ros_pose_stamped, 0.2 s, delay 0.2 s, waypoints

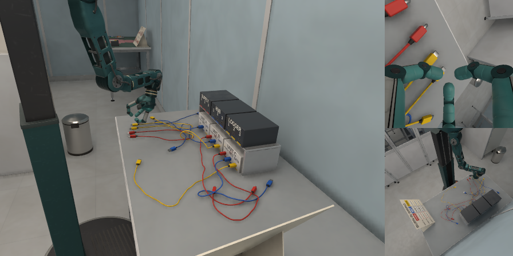R 292 177 60, -47 42 -77, -8 85 51, 21, tips 0 -19 136, 16 9 136, -16 9 136. Base. Camera -112 -1034 596, 48 77 -42, 85 -52 3
pose: {position: {x: 0.2921, y: 0.1768, z: 0.0605}, orientation: {x: 0.102, y: -0.936, z: -0.249, w: 0.226}}
gripper: {position: 0.0212}
thumb: {thumb_x: 0.0000, thumb_y: -0.0191, thumb_z: 0.1363}
index: {index_x: 0.0162, index_y: 0.0094, index_z: 0.1363}
middle: {middle_x: -0.0163, middle_y: 0.0094, middle_z: 0.1361}
base: {forward: 0.0000, left: 0.0000, turn_left: 0.000}

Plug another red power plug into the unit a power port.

pose: {position: {x: 0.2849, y: 0.1148, z: 0.0384}, orientation: {x: 0.167, y: -0.937, z: -0.106, w: 0.289}}
gripper: {position: 0.0213}
thumb: {thumb_x: 0.0000, thumb_y: -0.0190, thumb_z: 0.1369}
index: {index_x: 0.0165, index_y: 0.0094, index_z: 0.1365}
middle: {middle_x: -0.0166, middle_y: 0.0094, middle_z: 0.1363}
base: {forward: -0.0002, left: 0.0000, turn_left: 0.000}
